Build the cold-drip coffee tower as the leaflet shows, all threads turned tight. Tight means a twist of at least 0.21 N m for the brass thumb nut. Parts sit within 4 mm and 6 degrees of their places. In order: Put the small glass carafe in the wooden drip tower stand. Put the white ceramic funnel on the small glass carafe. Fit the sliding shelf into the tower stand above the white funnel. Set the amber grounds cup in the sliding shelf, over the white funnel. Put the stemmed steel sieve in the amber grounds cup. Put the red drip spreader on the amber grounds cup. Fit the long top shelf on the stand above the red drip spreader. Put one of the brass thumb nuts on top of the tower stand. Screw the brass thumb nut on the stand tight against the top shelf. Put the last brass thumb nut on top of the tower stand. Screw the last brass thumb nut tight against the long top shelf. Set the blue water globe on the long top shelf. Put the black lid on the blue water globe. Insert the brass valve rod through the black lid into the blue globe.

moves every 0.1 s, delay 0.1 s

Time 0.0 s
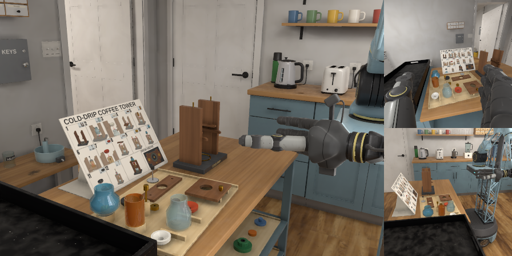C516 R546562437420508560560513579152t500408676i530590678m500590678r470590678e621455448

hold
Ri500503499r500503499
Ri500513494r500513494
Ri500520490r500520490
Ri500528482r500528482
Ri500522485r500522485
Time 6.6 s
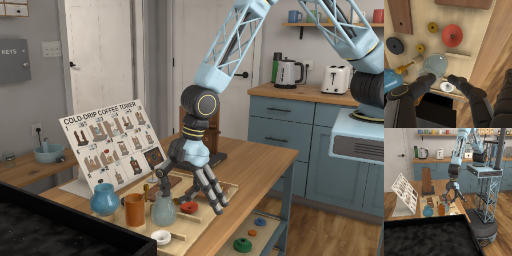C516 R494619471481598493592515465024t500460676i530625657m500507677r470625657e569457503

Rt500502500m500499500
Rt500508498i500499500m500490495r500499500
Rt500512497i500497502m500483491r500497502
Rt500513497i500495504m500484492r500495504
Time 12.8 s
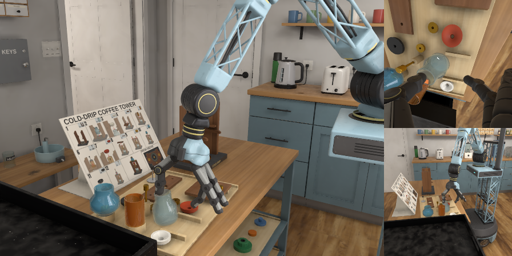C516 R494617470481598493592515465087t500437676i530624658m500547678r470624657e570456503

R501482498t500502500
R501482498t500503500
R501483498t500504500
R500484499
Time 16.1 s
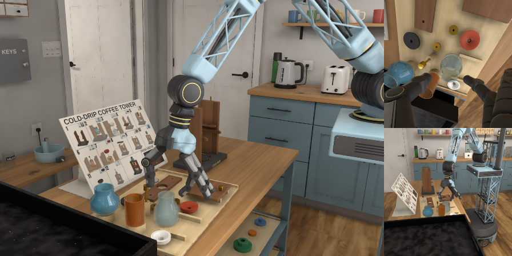C516 R485614475482598491596515478072t500450675i530623658m500546678r470625657e566458514

R501509500t500505500m500495500
R501503500t500505500m500495500
Rt500505500m500495500
Rt500505500m500495500
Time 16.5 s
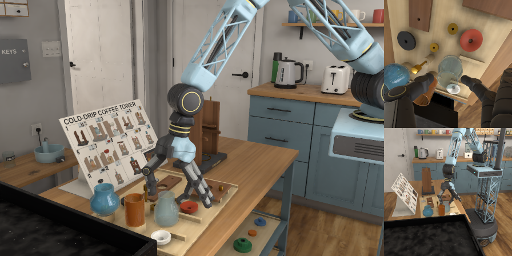C516 R485618475482598490596515478062t500455675i530623659m500541678r470625657e564461512

Rt500504500m500495500
Rt500504500m500495500
Rt500504500m500495500
Rt500504500m500495500
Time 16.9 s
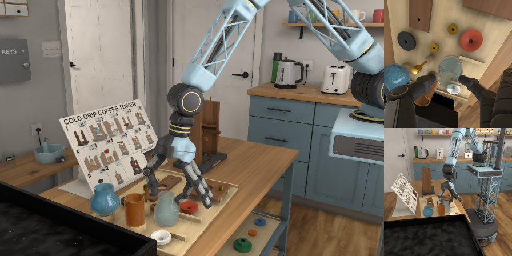C516 R485618475482598490596515478052t500460675i530623659m500535678r470625657e564461512

Rt500504500m500501500
Rt500502500m500496499
Rt500507499i500499501m500488497r500495504
Rt500511497i500495504m500479494r500493506
Rt500513497i500491507m500478494r500493506
Rt500514497i500491507r500492506
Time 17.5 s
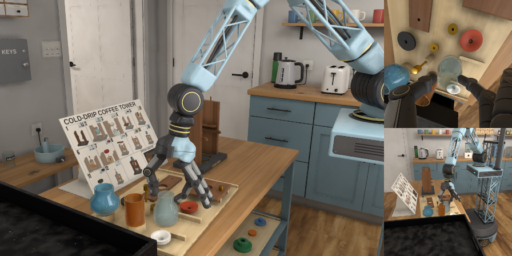C516 R485618475482598490596515478046t500463676i530622659m500532678r470622659e564461512

R500498500i500492506m500479494r500492506
R500489501i500492505r500492506
R501478503i500492505r500492505
R504469515500502501500i500493504r500492505
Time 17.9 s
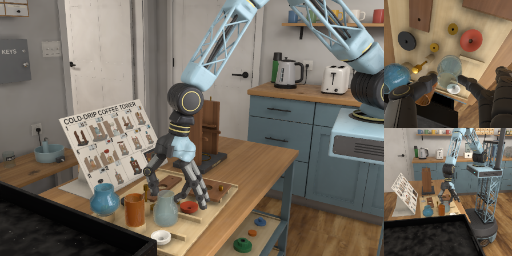C516 R485617475482598491596515478044t500464676i530611668m500531678r470612667e564460512

R508466529500505501500i500492504r500492505
R510466539500506501500r500492505
R511468544500507500500i500494503r500493504
R512469545501507500500i500494503
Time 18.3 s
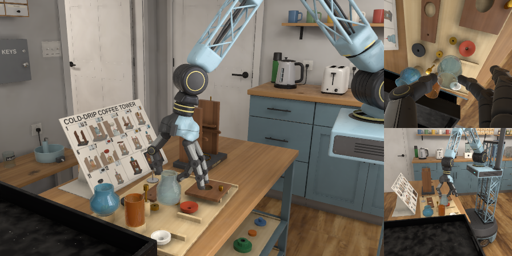C516 R487604486480598491595517472044t500464676i530601673m500531678r470603673e574450519

R512468545501507500500e530478516
R511468545501507501500e530479514
R511468545500507501500e530481515
R511469546500507500500e530483514
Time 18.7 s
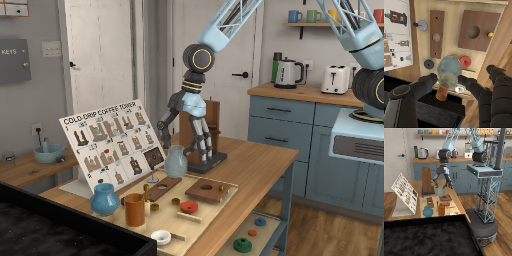C516 R491590505478597494591518463044t500464676i530596676m500531678r470598675e586441527

R512469546501507500500
R511468545501507500500
R511468545501507501500
R512469545501507501500
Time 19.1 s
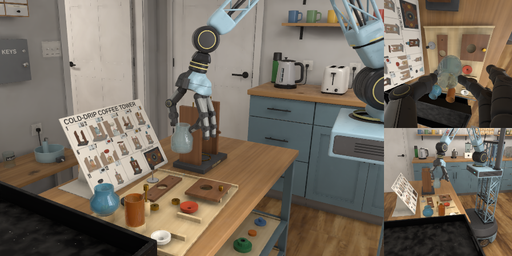C516 R495577524477597497587519454044t500464676i530596676m500531678r470598675e599434533

R512469545501507500500
R511468545501507500500
R511468545501507500500
R511469545501507501500
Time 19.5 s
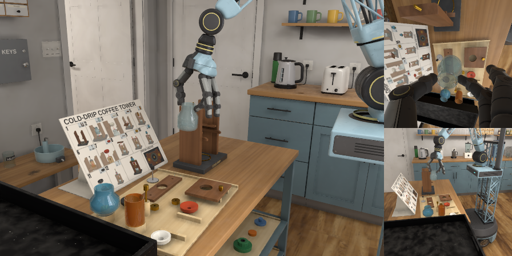C516 R500564544476597500581520445044t500464676i530596676m500531678r470598675e611429537

R511469545501507501500
R511470546501507500500
R512473548501508500500
R513481550501508501500
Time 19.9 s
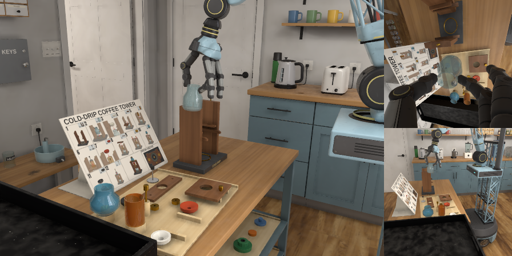C516 R504551563475597503575522438044t500464676i530596676m500531678r470598675e620426539

R513488552501508501500
R513499553501508501500
R512510550501508500500
R509523537501506500500
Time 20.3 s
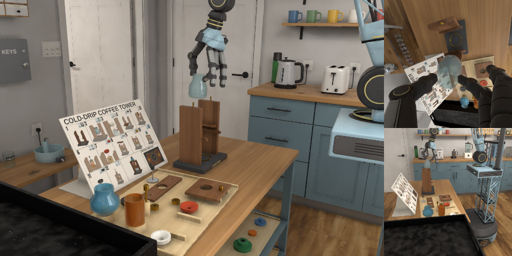C516 R509545585474596507567523430044t500464676i530596676m500531678r470598675e623426542

R505532521501504500500e484506509
R502537508e482506507
R501537502
R501536501
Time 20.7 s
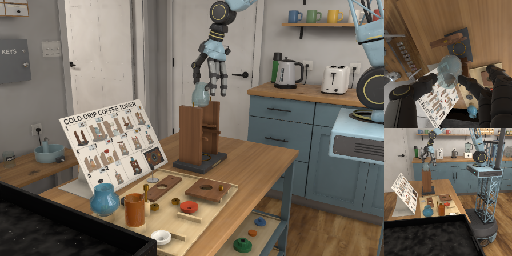C516 R511558596475596509562523425044t500464676i530595676m500531678r470598675e616429547

R501536500
R500530499
R500524499
R500512500
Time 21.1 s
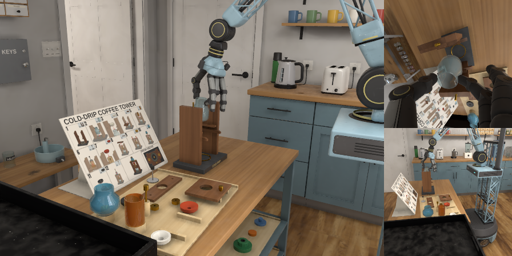C516 R511573596475596509562524426044t500464676i530595676m500531678r470598675e609432551

hold
R500499499
hold
hold
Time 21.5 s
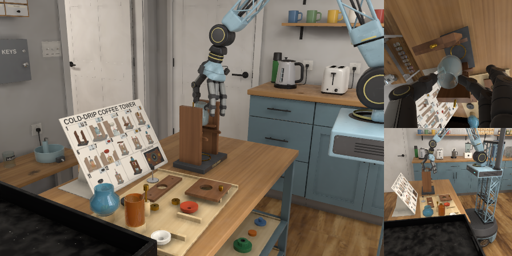C516 R511576596475596510562524426044t500464676i530595676m500531678r470598675e607433552

hold
R504508500500498500500
R507518499500497500500
R507526499e495507517
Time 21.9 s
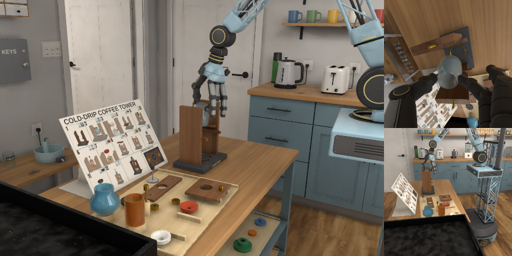C516 R512578596475596509564524427044t500464676i530595676m500531678r470598675e607433552

R504528500500499500500e494509523
R502530501e491511524
R500531500e487512520
R500530499e484513515
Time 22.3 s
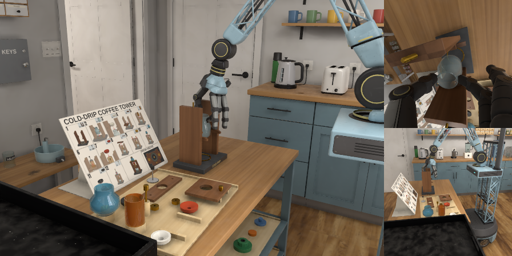C516 R513591596475596509565524428044t500464676i530595676m500531678r470598675e603437560

R500530500e482513511
R501530500e481513509
R500530500e480514509
R500526499e482513507
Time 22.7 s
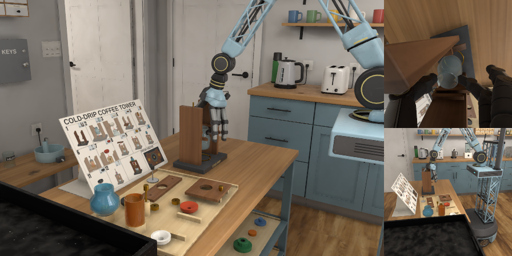C516 R513604596475596509565523428044t500464676i530595676m500531678r470598675e595442566

R501521500e486511506
R501512500e492506503
Re497502501
hold
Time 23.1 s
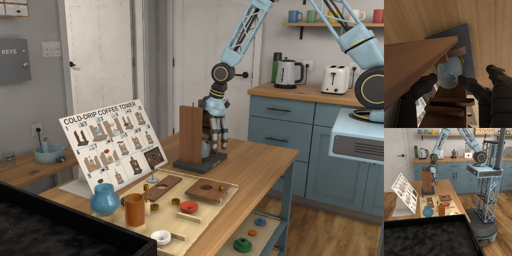C516 R513611596475596509565523428044t500464676i530595676m500531678r470598675e589447568

hold
R500500500
R500502500
R500503500
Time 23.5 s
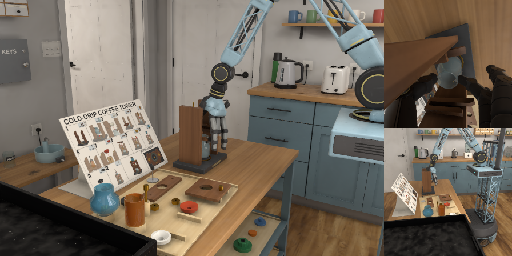C516 R513611596475596509565524428044t500464676i530595676m500531678r470598675e589447568

R500504500
R500504500
R500505500
R500505500
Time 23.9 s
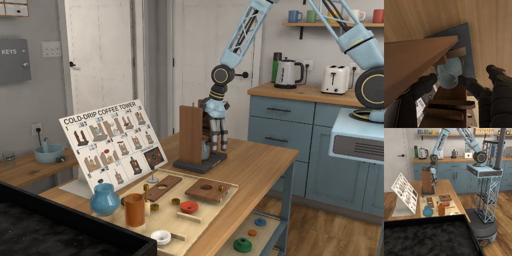C516 R513613596474596509565524428044t500464676i530595676m500531678r470598675e588448569

R501505500
R501499500
hold
hold
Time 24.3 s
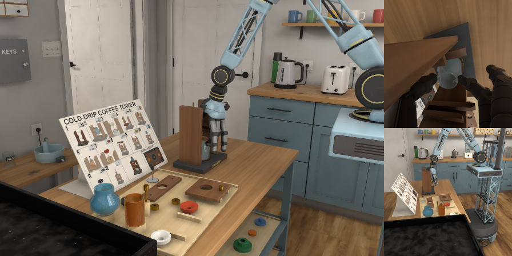C516 R513614596475596509565524428044t500464676i530595676m500531678r470598675e587448569

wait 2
R500500500
Rt500510498i500499500m500484496r500499500
Rt500504499m500495499
R501499500t500499500i500501500m500501500r500501500
Ri500501500r500501500
R500497500t500499500
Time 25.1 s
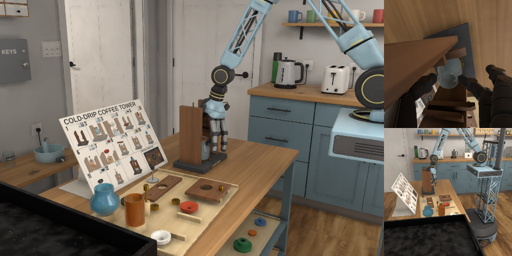C516 R513614596475596509565524428047t500463676i530596676m500533678r470599675e588448569

R500490500t500499500m500500499
R500483500t500497500m500502500
R500480500t500493500i500509495m500508500r500508495
R500482500t500494500i500517490m500508500r500514491
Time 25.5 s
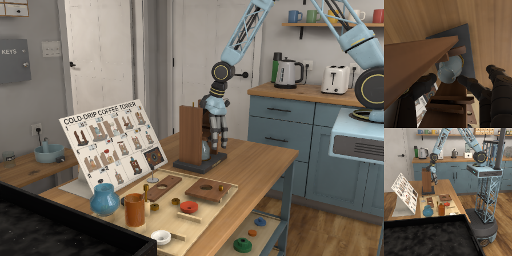C516 R513609596474596509565524428049t500461676i530596676m500534678r470599675e590446568

R500490500t500497500i500522486r500520487
Ri500518488r500516489
Ri500513491m500501500r500512491
Ri500508494r500507494
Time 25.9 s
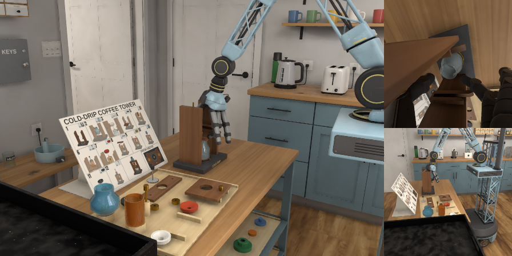C516 R513605596475596509565524428060t500457676i530616664m500541678r470617663e593444567

R500498500
R500488500i500502498r500502498
R500476500r500502498
R500463497
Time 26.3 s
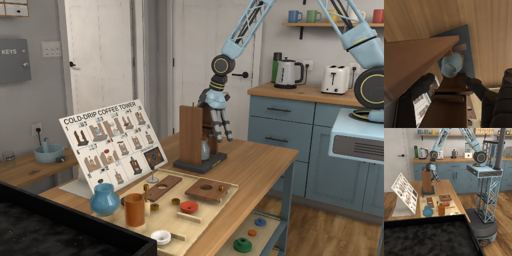C516 R513602596475596509565524428061t500457676i530624658m500541678r470623659e595443566

R499454493r500503497
R497447489499500500500
R496446485e529481476
R494450477498500500500e525483473
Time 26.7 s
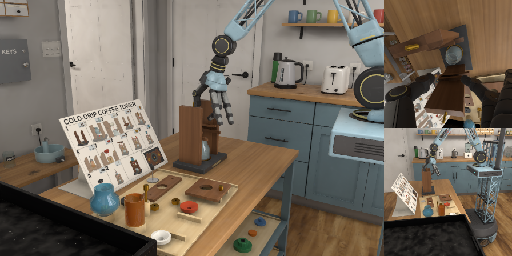C516 R513582592474596508565524427061t500457676i530625657m500541678r470622659e606435561

R492457468
R489469458498500499500r500504496
R487483451497500499500
R486499447497500499500
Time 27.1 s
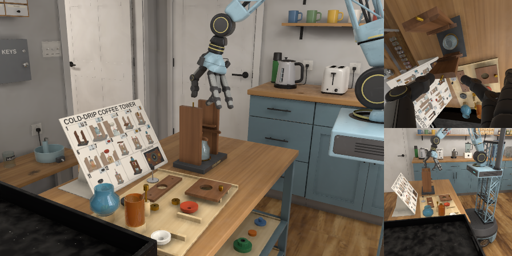C516 R510566577475597506565521427061t500457676i530625657m500541678r470622659e615429550

R487511447497500499500
R487518447497500499500
R487520448496500499500
R488520448496499500500
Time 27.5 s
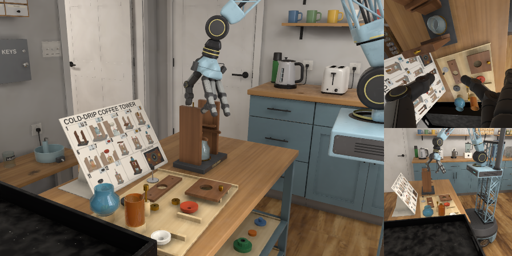C516 R505571555476597502565517426061t500457676i530625657m500541678r470622659e611430545

R488520448497499500500
R488520448497500500500
R487520447497500499500
R487519448497500500500
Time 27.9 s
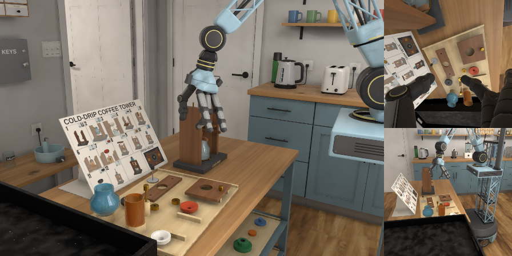C516 R500579532477597498565514425061t500457676i530625657m500541678r470622659e602433541

R488520448497500500500e475511483
R488520448496500500500e475512482
R487520448496500500500
R487520449497499500500
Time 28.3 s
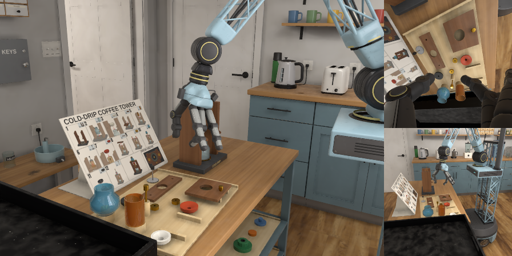C516 R495588510478597494565510424061t500457676i530625657m500541678r470622659e591438533

R488520448497499499500
R488519448497500500500
R488519448497500500500
R488519448497500500500
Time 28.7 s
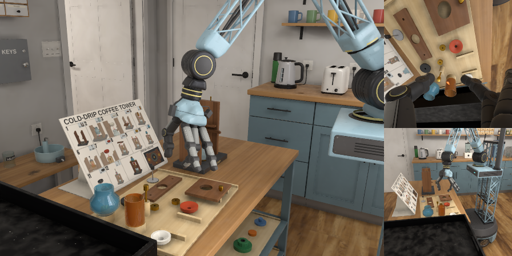C516 R491596488479597490565506424061t500457676i530625657m500541678r470622659e581444525

R487520448497500500500
R488521448496500500500e479521474
R488521449
R489526453497499500500
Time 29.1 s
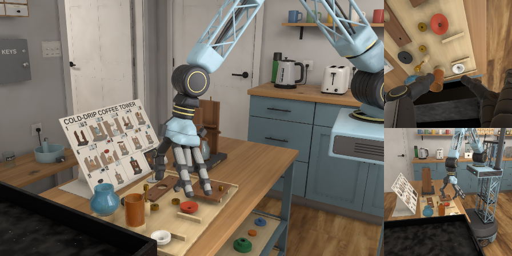C516 R486605465480597486565502424061t500457676i530625657m500541678r470622659e572453513

R490532459497499500500
R494539475
R497542489
R500537498
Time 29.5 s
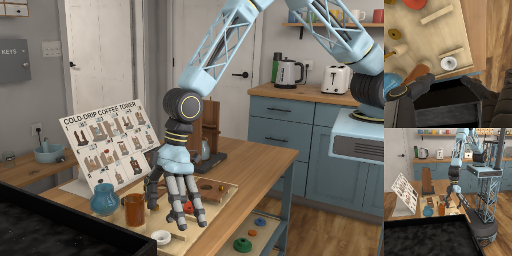C516 R483620450481597484565500424061t500457676i530625657m500541678r470622659e562464503

R500527501
R500513501
hold
hold
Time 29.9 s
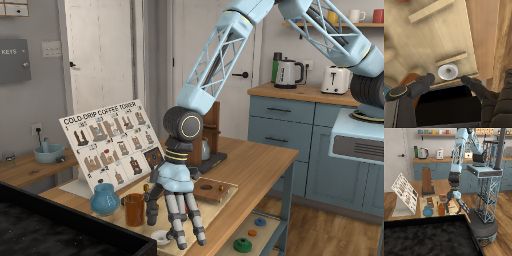C516 R483629450481597483566500425061t500457676i530625657m500541678r470622659e557472501

hold
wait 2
R501501500
R501503500
R500505500
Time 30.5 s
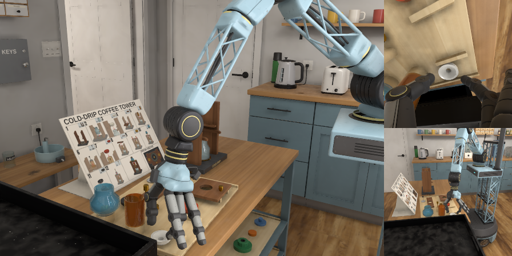C516 R483629450481597483566500425061t500457676i530625657m500541678r470622659e557472501

R500505500
R500505500
R501506500
R501506500
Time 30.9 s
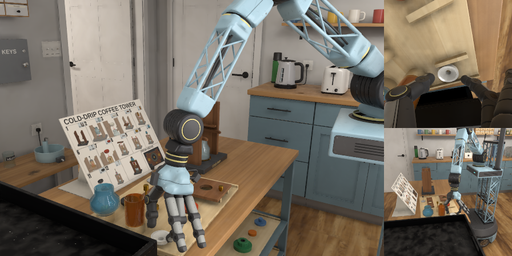C516 R483631450481597483566500425061t500457676i530625657m500541678r470622659e556473500

R501506500
R500505500
R500505500
R500505500
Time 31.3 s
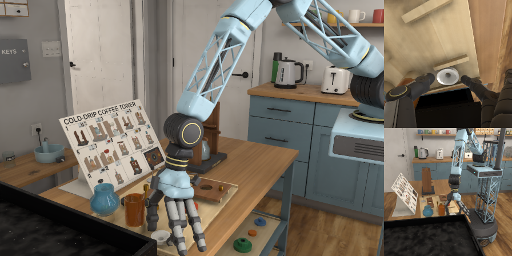C516 R483634450481597483566500425061t500457676i530625657m500541678r470622659e555475500

R500505500
R500505500
R500500500
hold
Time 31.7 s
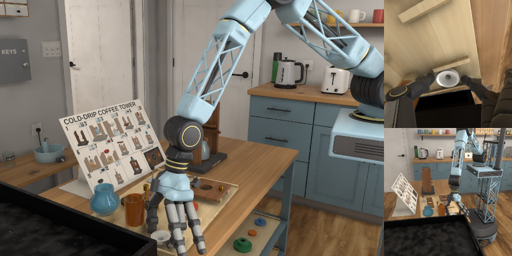C516 R483636450480597483566500425061t500457676i530625657m500541678r470622659e554476499

hold
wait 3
Rt500501500m500499500r500503498
Rt500505500m500495500
hold
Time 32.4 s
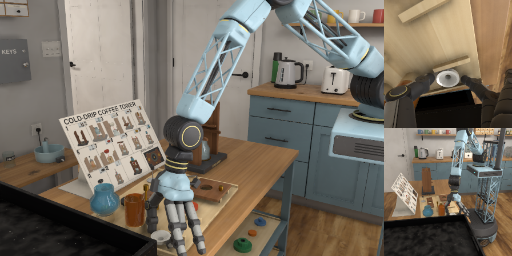C516 R483636450480597483566500425061t500457676i530625657m500541678r470623659e554476499

hold
Rt500505500m500495500
Rt500505500m500495500
Rt500505500
Rt500502500i500499501r500499501
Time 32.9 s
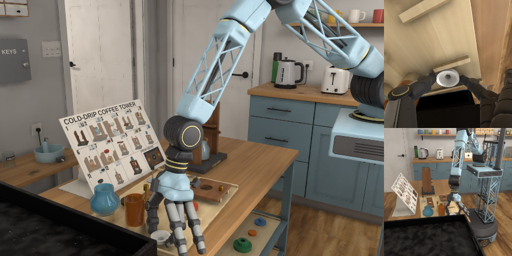C516 R483635450480597483566500425050t500462676i530625657m500535678r470625657e554476499

Rt500505499i500495504m500491498r500495504
Rt500509498i500493506m500486496r500493506
Ri500493506m500485496r500492506
Rt500511497i500492506m500485496r500492506
Ri500492506r500492506
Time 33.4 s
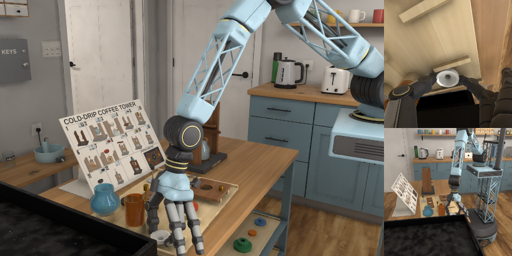C516 R483635450480597483566500425048t500462676i530619662m500533678r470619662e554476499

Ri500492506r500492505
Rt500510498i500492505r500492505
R501499500i500492505r500492505
R501490500i500493504r500492505
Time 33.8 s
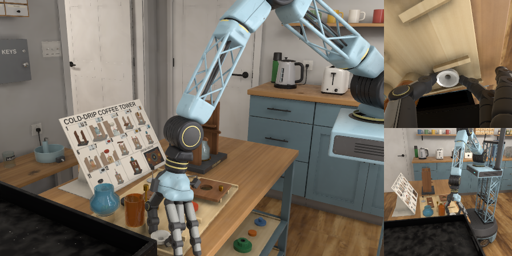C516 R483636450480597483566500425047t500463676i530610669m500534678r470609668e554476499

R500480500i500492504r500492505
R499471501r500491504
R500469501i500494503r500493503
R500466503i500494503r500495502
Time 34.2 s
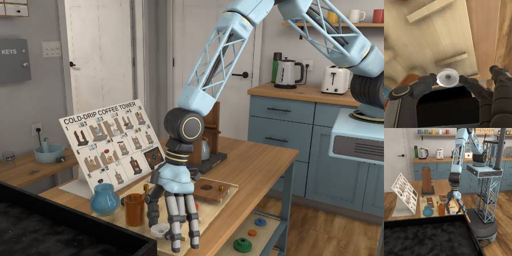C516 R483629450480597483566500425047t500463676i530600674m500534678r470599674e557471501

R502464507
R504464518501500500500
R508466532502501500500
R510471543502501500500
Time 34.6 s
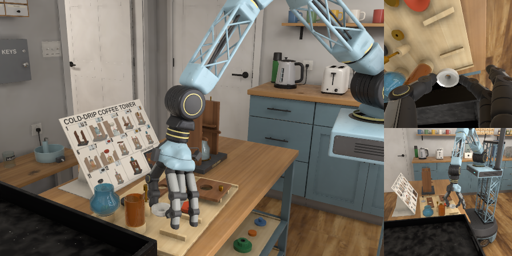C516 R484614453480597484566501425047t500463676i530595676m500534678r470595676e564462506

R511476549502500500500e521476524
R511480551502500501500e521478523
R512480550503500501500e522480524
R512480551503501500500e522482524
